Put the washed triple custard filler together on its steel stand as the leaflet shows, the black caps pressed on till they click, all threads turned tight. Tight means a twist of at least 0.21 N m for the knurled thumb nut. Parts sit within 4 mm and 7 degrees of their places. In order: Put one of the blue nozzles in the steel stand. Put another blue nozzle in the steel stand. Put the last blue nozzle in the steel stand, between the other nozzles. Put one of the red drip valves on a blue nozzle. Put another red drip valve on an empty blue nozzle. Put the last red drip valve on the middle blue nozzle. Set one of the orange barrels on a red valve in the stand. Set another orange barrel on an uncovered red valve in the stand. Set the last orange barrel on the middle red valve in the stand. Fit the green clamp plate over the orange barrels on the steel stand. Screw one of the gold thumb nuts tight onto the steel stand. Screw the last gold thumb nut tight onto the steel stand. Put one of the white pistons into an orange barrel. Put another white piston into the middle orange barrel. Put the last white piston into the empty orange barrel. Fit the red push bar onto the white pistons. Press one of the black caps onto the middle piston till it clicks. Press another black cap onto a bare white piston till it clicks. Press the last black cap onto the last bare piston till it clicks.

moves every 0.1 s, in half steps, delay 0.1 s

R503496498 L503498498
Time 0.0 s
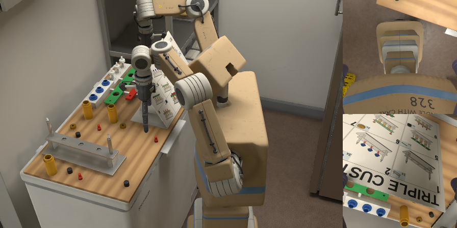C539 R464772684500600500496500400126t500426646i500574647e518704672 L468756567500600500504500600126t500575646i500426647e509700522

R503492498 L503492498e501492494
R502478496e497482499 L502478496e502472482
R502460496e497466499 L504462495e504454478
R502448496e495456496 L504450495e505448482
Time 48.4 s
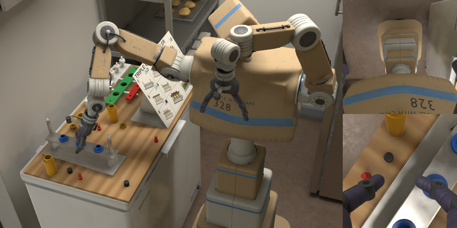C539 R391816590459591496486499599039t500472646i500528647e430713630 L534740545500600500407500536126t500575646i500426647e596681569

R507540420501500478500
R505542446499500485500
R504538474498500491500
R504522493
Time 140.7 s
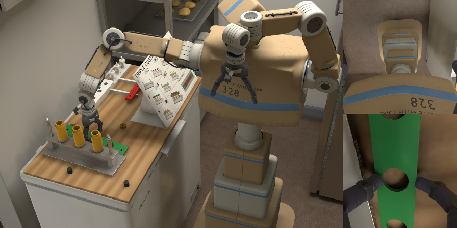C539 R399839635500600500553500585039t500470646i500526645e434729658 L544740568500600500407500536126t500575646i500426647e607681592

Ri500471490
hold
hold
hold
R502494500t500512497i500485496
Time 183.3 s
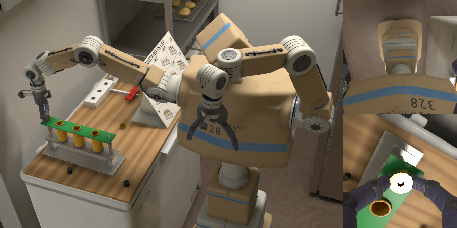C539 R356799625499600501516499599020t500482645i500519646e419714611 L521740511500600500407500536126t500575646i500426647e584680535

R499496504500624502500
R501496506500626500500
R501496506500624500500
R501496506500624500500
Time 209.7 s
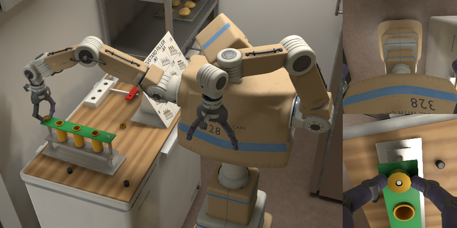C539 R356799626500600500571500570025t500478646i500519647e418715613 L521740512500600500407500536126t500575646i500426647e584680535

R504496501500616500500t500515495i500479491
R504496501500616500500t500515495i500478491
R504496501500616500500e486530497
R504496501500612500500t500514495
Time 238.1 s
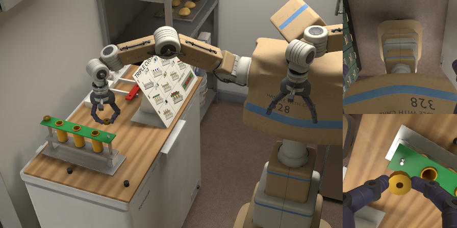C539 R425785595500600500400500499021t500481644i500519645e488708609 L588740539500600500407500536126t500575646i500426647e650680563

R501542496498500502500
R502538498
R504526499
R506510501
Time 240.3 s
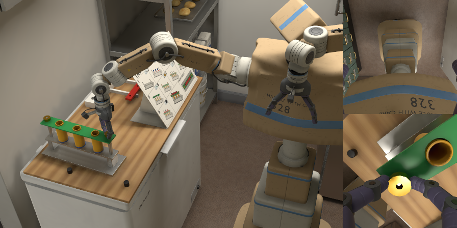C539 R424799594498600500475500597021t500481645i500518645e486711610 L587740538500600500407500536126t500575646i500426647e650681563

R506496510500622500500 L503498503
R506496510500624500500
R508496508500620498500
R508496508500622498500
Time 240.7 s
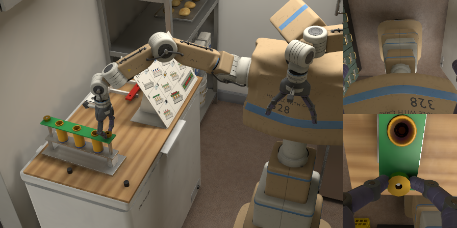C539 R424799595499600501558500581021t500480645i500518645e484713612 L587740538500600500407500536126t500575646i500426647e650681563

R511498506500622500500
R511498506500624500500
R511496505500624500500
R511496505500622498500
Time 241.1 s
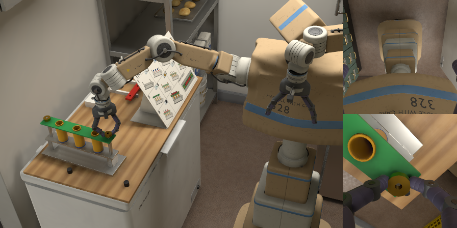C539 R425799595500600500600500507021t500480645i500517645e483715613 L587740538500600500407500536126t500575646i500426647e650680563

R512496503500624500500
R510498502500622500500e488534489
R508498500500620500500
R508498500498624500500
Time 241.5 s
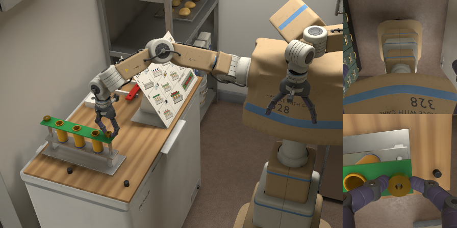C539 R425798595500600500570500428021t500481645i500518645e481720613 L587740539500600500407500536126t500575646i500426647e650681563

R506498499500624500500e493524484
R506498499500620500500e497514485
R505498497500624500500e499510484
R502498498500622500500e499510485
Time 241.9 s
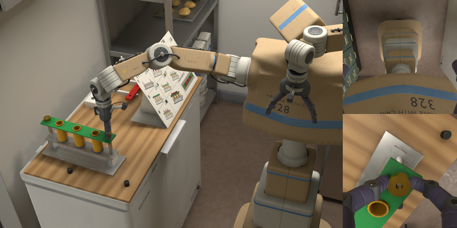C539 R425799594500600500488500401021t500481645i500518645e480722612 L587740539500600500407500536126t500575646i500426647e650681563

R502498498498624500500e499510484
R502496500500614500500e499512485
R502496500500574500500
R504496501500526502500
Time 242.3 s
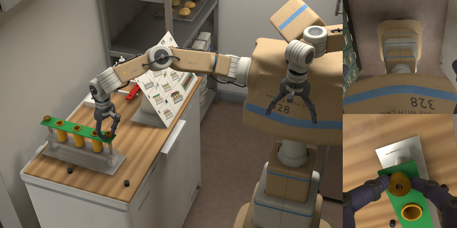C539 R425799593500600500418500442021t500481645i500518645e480724609 L587740539500600500407500536126t500575646i500426647e650681563

R504498501500504502500
hold
hold
hold
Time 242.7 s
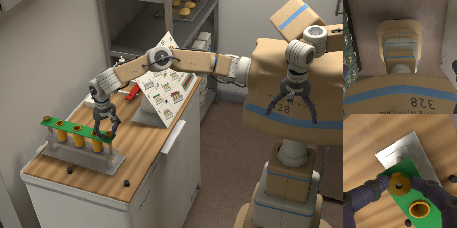C539 R425799593500600500416500446021t500481645i500518645e480724609 L587740539500600500407500536126t500575646i500426647e650681563

hold
R506494501
R508494502
hold
hold
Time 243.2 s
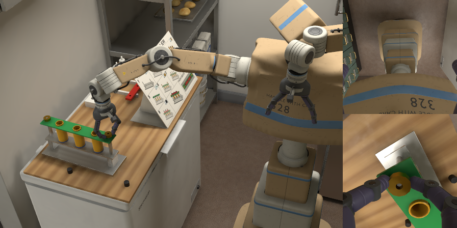C539 R425799593500600500416500446021t500481645i500518645e480723610 L587740539500600500407500536126t500575646i500426647e650681563

hold
Rt500517493i500475489
Rt500499500i500499500
Rt500498500i500502500
R506496501500490500500t500496500i500503500
R506496501500450500500t500495500i500505500
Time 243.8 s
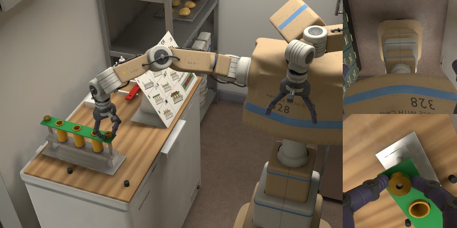C539 R425799593500600500417500444027t500478645i500521646e480723610 L587740539500600500407500536126t500575646i500426647e650681563

R505498503500406500500t500494501i500506500
R505496503500384500500t500497501
R505496503500378500500
R503496503500378500500i500501500
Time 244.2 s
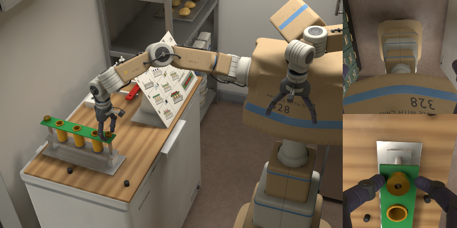C539 R425799593500600500478500402037t500473646i500527646e482719612 L587740539500600500407500536126t500575646i500426647e650681563

R503496503500376502500
R503496503500380502500t500499500
R503496503500378500500
R503496503500376500500
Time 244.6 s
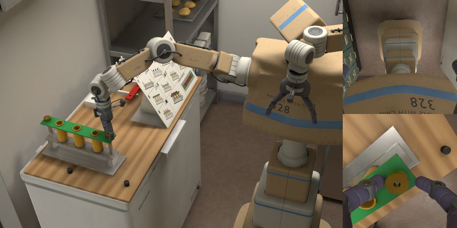C539 R425799594500600500562500421038t500473646i500527646e483715612 L587740539500600500407500536126t500575646i500426647e650681563

R505496503500376500500
R503496503500376502500
R503496503500378502500
R503496503500376502500
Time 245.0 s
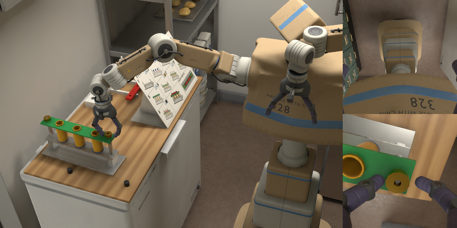C539 R425799594500600500600500500038t500472646i500527646e485712611 L587740539500600500407500536126t500575646i500426647e650681563

R503496503500380500500
R503496503500378500500
R503496503500376500500
R503496503498376502500
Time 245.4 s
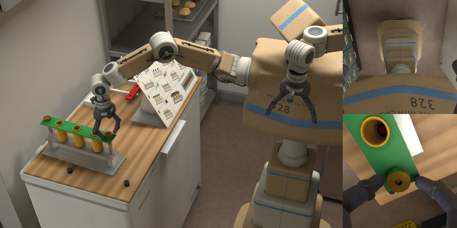C539 R425799594500600501564500577038t500472646i500527646e486711609 L587740539500600500407500536126t500575646i500426647e650681563

R504494501498376502500
R504496501500378500500
R503496503500376500500
R503496503500378500500
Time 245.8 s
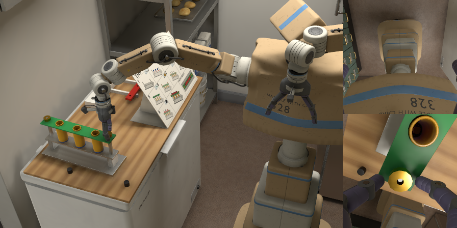C539 R425799594500600500480500598038t500472646i500527646e486712606 L587740539500600500407500536126t500575646i500426647e650681563

R503496503500378500500
R503496503500380500500
R503496503498376500500
R503496503498378500500
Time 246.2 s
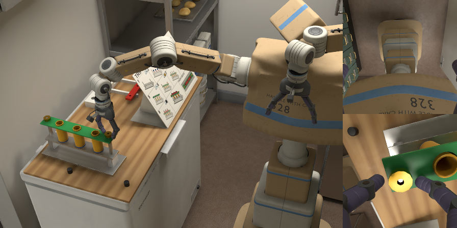C539 R425798594500600500411500546038t500472646i500527646e485715605 L587740539500600500407500536126t500575646i500426647e650681563

R505498503500386500500
R506498501500428500500
R506496501500472500500
hold
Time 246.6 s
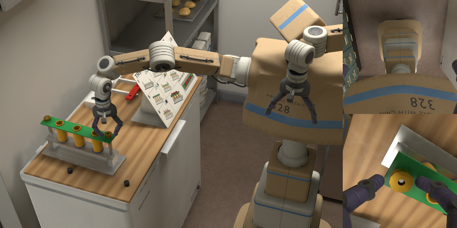C539 R425798595499600500400499493038t500472646i500527646e484718604 L587740538500600500407500536126t500575646i500426647e650681563

hold
R502498500t500505500i500496500
hold
Rt500505500i500496500
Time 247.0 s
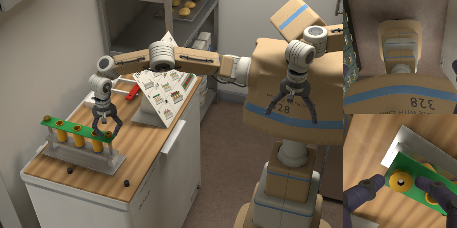C539 R425799594500600500400500494032t500476646i500525646e484718604 L587740539500600500407500536126t500575646i500426647e650681563

R504496501500508500500t500505500i500496500
R504496501500550500500t500505500i500496500
R504496501500594500500t500499500i500496500
R504496501500616500500t500499499i500496500
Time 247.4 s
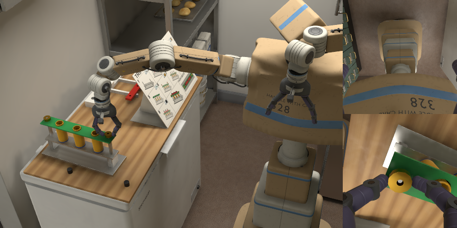C539 R424799594500600500404500526026t500479646i500521646e484717605 L587740539500600500407500536126t500575646i500426647e650681563

R504496501500624500500t500506498i500493498
R503496503500624500500t500513496i500485494
R505496503500626500500t500518494i500478491
R505496503500624502500
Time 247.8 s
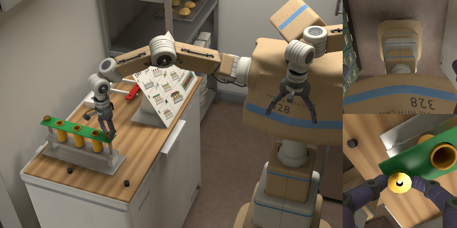C539 R424799594501600500460501592024t500479646i500520646e485714607 L587740538500600500407500536126t500575646i500426647e650681563

R505496503502624500500
R505496503502622500500
R505496503502622500500
R505496503500624500500
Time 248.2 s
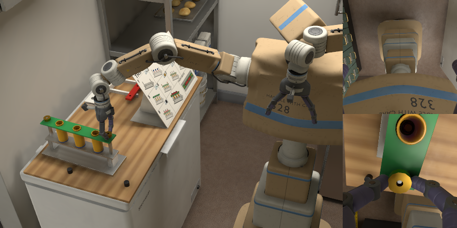C539 R425799594500600500546500589023t500480646i500519646e486712609 L587740538500600500407500536126t500575646i500426647e650681563

R505496503500624500500
R505496503500622500500
R505496503502622498500
R505496503502624498500
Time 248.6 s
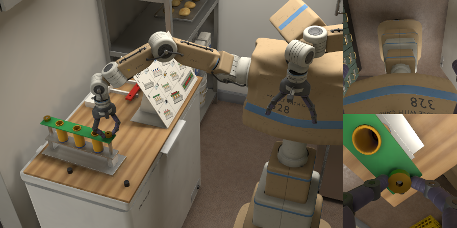C539 R424799594500600499598500521023t500480646i500519646e485712612 L587740539500600500407500536126t500575646i500426647e650681563

R505496503500624500500
R505496503500622500500
R505496503500624500500
R505496503500626498500
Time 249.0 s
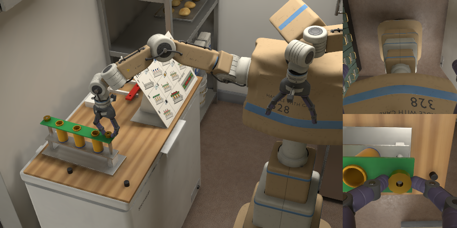C539 R425799594500600499578500438023t500480646i500519646e483715613 L587740539500600500407500536126t500575646i500426647e650680563

R505496503500626498500
R505496503500622500500
R505496503500624500500
R505496503500622500500
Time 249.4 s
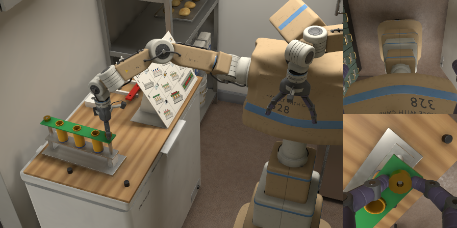C539 R425799594500600499500499400023t500480646i500520646e482718613 L587740539500600500407500536126t500575646i500426647e650680563

R505496503500624498500
R505496503500622500500
R505496503500616500500
R505496503500574500500e498512491
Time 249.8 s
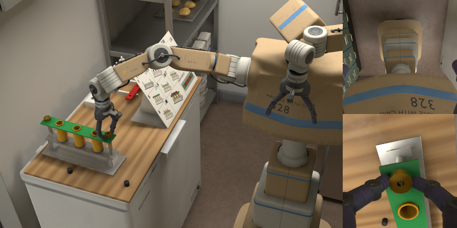C539 R425799594500600500424499435023t500481646i500520646e480723611 L587740538500600500407500536126t500575646i500426647e650681563

hold
R505496503500504500500
Rt500513495i500480492
Rt500514494i500478491
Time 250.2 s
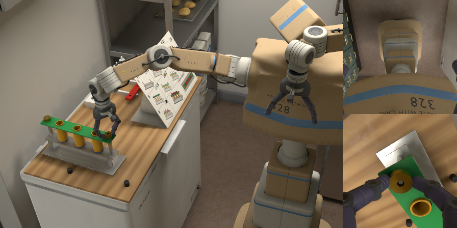C539 R425799594500600500416500446023t500481646i500520646e480723611 L587740539500600500407500536126t500575646i500426647e650681563

Rt500511496i500483494
Rt500504499i500494499
Rt500499500i500501500
Rt500497500i500503500
R505496503500490500500t500495500i500504500
R505498503500450500500t500493500i500505500
R504496501500406502500
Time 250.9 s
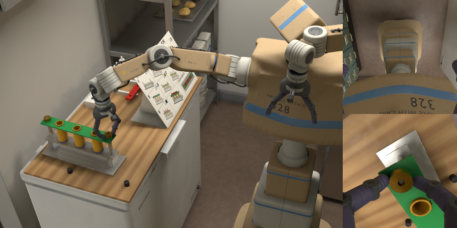C539 R425799595500600500419500441031t500477646i500525647e480722611 L587740539500600500407500536126t500575646i500426647e650681563

R504496501500382502500t500497500i500502500
R506496501500378500500
R506496501500378500500
R504496501500378502500
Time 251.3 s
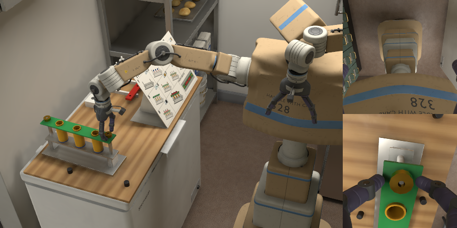C539 R425799595500600500489500401038t500473646i500527647e482718613 L587740539500600500407500536126t500575646i500426647e650681563

R504496501500376502500
R503496503500376500500
R504496501500378500500
R504498501500378502500
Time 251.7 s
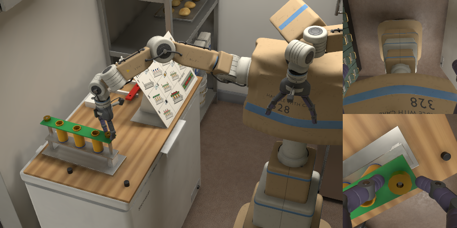C539 R425799595501600500570500429038t500473646i500527647e484715612 L587740539500600500407500536126t500575646i500426647e650681563

R504496501500376502500
R505496503500376500500
R503496503500376500500
R503496503498376500500
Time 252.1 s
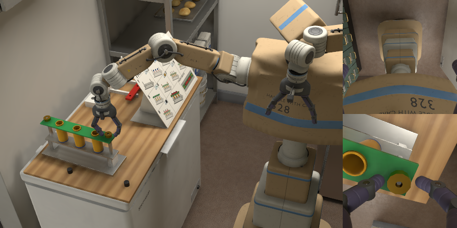C539 R425799595501600500599499510038t500473646i500527647e485712610 L587740539500600500407500536126t500575646i500426647e650681563

R504496501498378502500
R504496501498376502500
R504496501500378502500
R504496501500378502500
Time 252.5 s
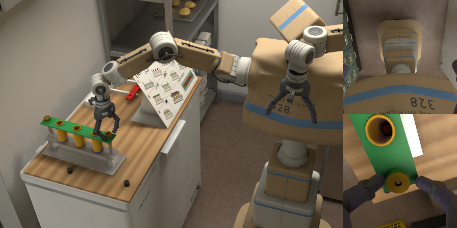C539 R425799595500600500555500584038t500473646i500527647e486712608 L587740539500600500407500536126t500575646i500426647e650681563

R504496501500376500500
R503496503500376500500
R503496503498378500500
R504496501498380500500
